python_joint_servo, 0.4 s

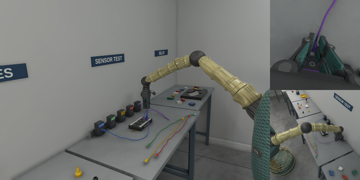R joints 140 42 -13 68 -23 -61 -2, 722 -798 55, 0 0 -100, 44 90 0, 13. Torso joints 531. Base. Camera 666 799 590, 9 -97 -23, -100 -9 -4
arm.servo_j([2.439, 0.737, -0.234, 1.179, -0.409, -1.073, -0.040])
arm.gripper.move(0.013)
torso.move(0.531)
base.move(0.000, 0.000, 0.000)

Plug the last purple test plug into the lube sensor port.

arm.servo_j([2.419, 0.732, -0.221, 1.159, -0.402, -1.082, -0.039])
arm.gripper.move(0.000)
